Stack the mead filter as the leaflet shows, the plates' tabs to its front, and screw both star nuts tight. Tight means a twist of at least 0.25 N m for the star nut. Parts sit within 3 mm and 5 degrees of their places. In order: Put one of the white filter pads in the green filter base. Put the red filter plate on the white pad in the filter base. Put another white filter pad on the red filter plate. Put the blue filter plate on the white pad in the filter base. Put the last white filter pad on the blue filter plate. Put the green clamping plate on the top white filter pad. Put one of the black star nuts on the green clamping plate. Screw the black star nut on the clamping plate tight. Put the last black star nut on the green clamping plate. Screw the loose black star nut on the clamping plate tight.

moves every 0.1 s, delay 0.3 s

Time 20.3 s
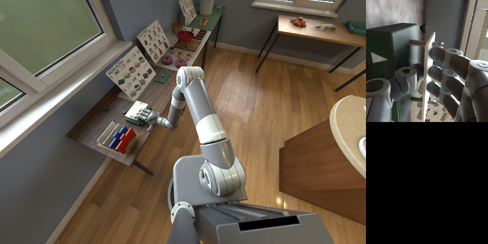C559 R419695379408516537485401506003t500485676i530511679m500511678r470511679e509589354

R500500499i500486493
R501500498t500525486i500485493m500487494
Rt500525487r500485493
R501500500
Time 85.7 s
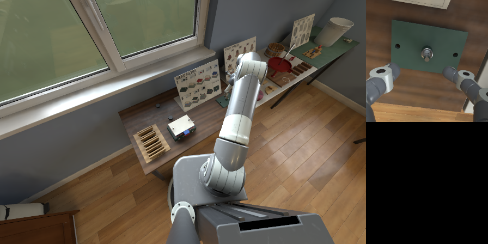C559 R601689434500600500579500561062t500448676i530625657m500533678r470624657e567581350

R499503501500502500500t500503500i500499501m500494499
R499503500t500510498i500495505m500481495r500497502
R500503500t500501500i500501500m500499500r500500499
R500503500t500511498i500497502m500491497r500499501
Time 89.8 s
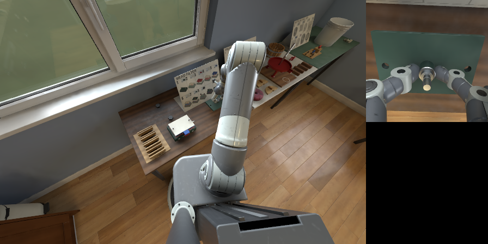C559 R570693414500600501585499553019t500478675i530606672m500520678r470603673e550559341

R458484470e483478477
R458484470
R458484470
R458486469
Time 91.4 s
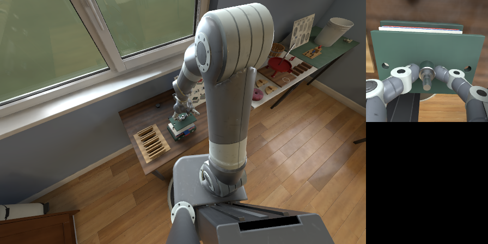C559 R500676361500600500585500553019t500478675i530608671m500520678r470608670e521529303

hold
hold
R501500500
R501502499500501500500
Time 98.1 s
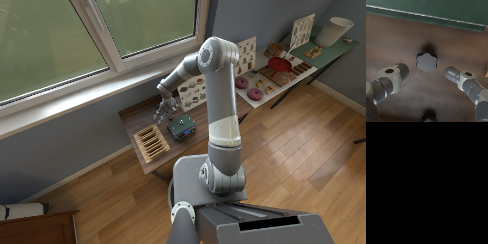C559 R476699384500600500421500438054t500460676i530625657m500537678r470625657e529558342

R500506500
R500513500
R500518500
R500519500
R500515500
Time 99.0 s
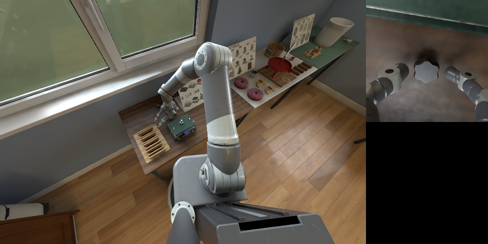C559 R476709384501600500421500439054t500460676i530625657m500537678r470625657e527564345

hold
Rt500508500m500492500
Rt500512500m500489500
Rt500512500m500489500
Rt500501500m500499500
Rt500506498i500498501m500489497r500497503
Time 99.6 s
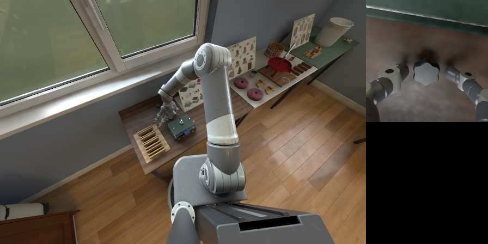C559 R476710384500600500421500439052t500461676i530625657m500536678r470625657e526564346

Rt500516494i500495504m500473490r500494505
Rt500527490i500492507m500460482r500493506
Rt500526490i500492506r500493506
R500497500t500527490i500492506m500460482r500492506
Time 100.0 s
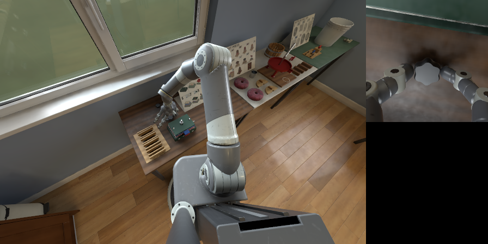C559 R476709384500600500421500439039t500468676i530624658m500530678r470625657e526564346

R500491500i500492506r500492506
R500482500i500492505r500492506
R500472500i500492505r500492505
R502463499500499500500i500492505
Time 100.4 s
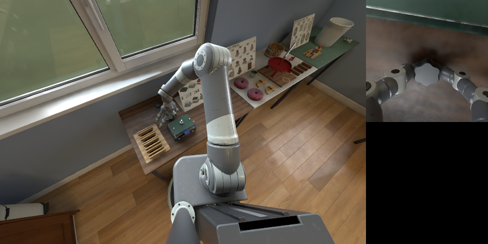C559 R476709384500600500421500439035t500469675i530615665m500528677r470617664e526564346

R505458498500496500500i500492505r500497502
R511459495500491500500i500492504r500496502
R520465492499484500500
R530472489499476500500
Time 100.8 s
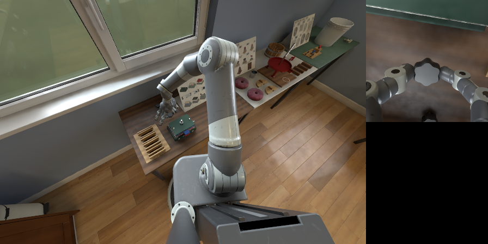C559 R476697384500600500421500438035t500470675i530606671m500528677r470606671e529557341

R538479486499469500500i500496501r500497502
R543484483499465500500r500496502e537484479
R544487482499463500500e537486477
R542490482499463499500r500499500e532489478
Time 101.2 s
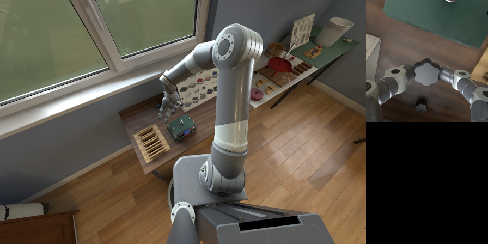C559 R485681381500600501439500421035t500470675i530598675m500528677r470602673e539546331

R537495483500464499500r500499500
R528502487500467500500r500498501
R519507491499473500500
R511509494499482500500r500497501
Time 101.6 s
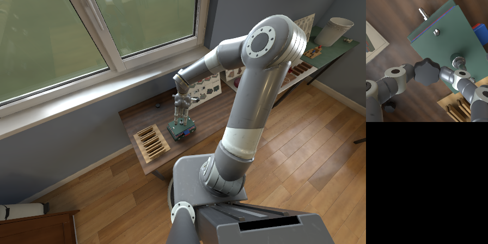C559 R504675373500600500491500400035t500470675i530594676m500528677r470598675e555539321

R505508497500490499500
R501505499500496499500
R500502500499499500500
hold
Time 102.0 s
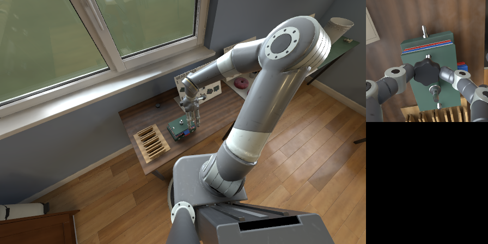C559 R513677368500600500532500405035t500470675i530594676m500528677r470597676e563539317

R500500500500500500500
hold
R500501500
R500502500
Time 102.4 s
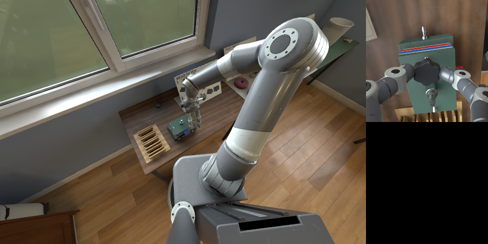C559 R513679368500600499536500407035t500470675i530594676m500528677r470595676e563540319

R500505499
R500508499
R500508499
R500507500
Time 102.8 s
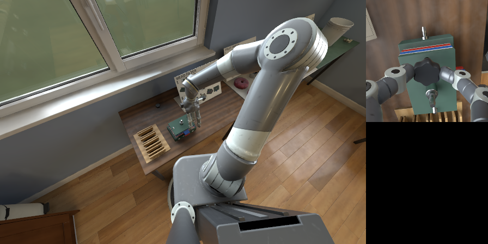C559 R513679368500600500536500407035t500470675i530594676m500528677r470595676e563540319

R500507500
R500506500
R500505500
R500503500
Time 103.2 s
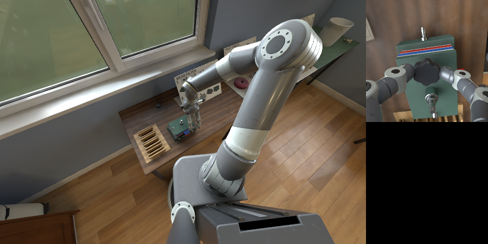C559 R513683368500600500536500407035t500470675i530594676m500528677r470595676e563542321

R500502500500510500500
R500501499500527500500
R500501499500541500500
R500501499500549500500
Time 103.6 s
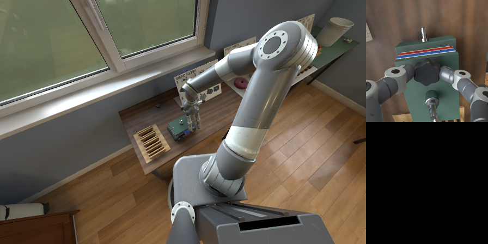C559 R513685368500600500536500407035t500470675i530594676m500528677r470595676e562543323

R500501500500553500500
R500501500499554500500
R500501500499553500500
R500501500500553500500
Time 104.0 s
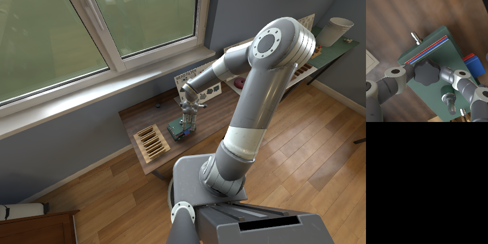C559 R513685368500600500480500402035t500470675i530594676m500528677r470595676e557540321

R500501500500552500500
R501501500500552500500
R501501500500553500500
R501501499500553500500
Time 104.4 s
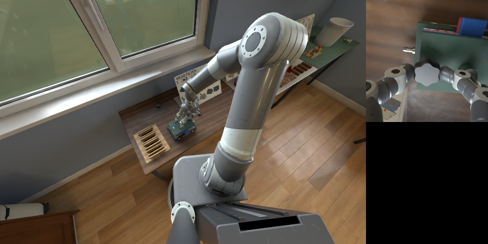C559 R513685368500600500414500449035t500470675i530594676m500528677r470595676e549538320

R501501499500553501500
R501501500500553501500
R501501499500553500500
R501501499500553500500
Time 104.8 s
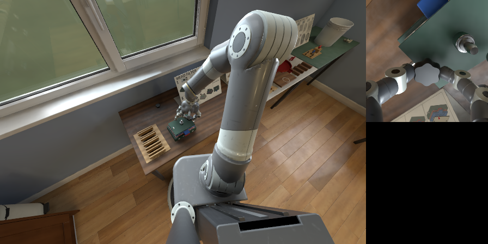C559 R513685368501600500404500529035t500470675i530594676m500528677r470595676e541536318

R501501499500553500500
R501501499500553500500
R501501499500552500500
R501501499500553500500
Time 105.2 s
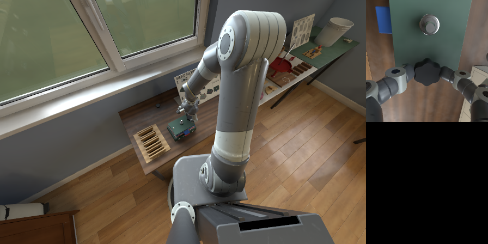C559 R513685368500600500456500590035t500470675i530594676m500528677r470595676e535535316

R501501499500553500500
R500501499500553500500
R500501499500552500500
R500501499500552500500e487501497
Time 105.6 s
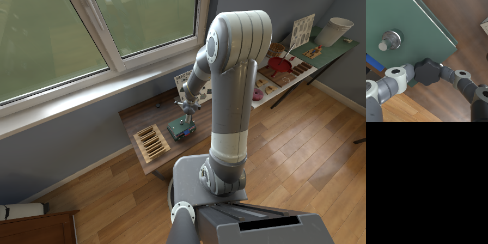C559 R513685368500600500537500593035t500470675i530594676m500528677r470595676e527534315

R501501499500553499500
R501501499500553499500
R500501499500553500500
R500501499500553500500
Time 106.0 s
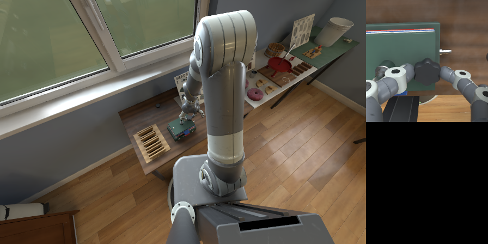C559 R513685368500600500593501537035t500470675i530594676m500528677r470595676e521534313

R500501499500552499500
R500501499500552499500
R500501499500553500500
R501501499500553500500e482505497
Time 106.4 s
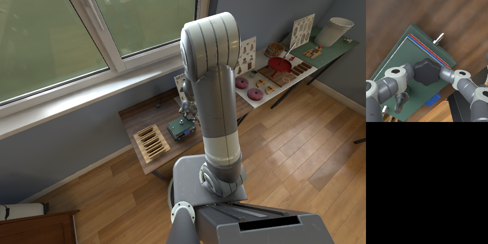C559 R513685368499600500590501456035t500470675i530594676m500528677r470595676e513535311

R500501499500550499500
R500501499499546499500
R500501499500533500500e477509496
R500501499500514500500
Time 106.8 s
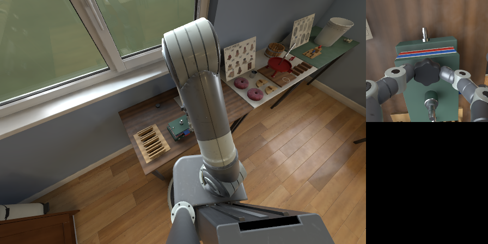C559 R513685368499600500529500404035t500470675i530594676m500528677r470595676e505537309

hold
hold
Rt500520493m500469488
Rt500507498m500489497
